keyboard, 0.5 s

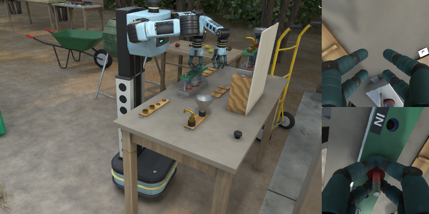R 224 502 1518, 0 100 0, 97 0 -22, 0, tips 19 -2 130, 19 5 130, -19 5 130, -19 -2 130. L 412 541 1699, 0 100 -1, 44 0 -90, 21, tips 18 19 131, 19 -19 131, -19 -19 131, -19 19 131. Base. Camera 1481, 1 46 89, 100 -3 0

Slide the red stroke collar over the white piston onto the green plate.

R> f1 w1 z12 thumb 1 -21 5 index 0 21 6 middle 0 21 6 ring 0 -23 7
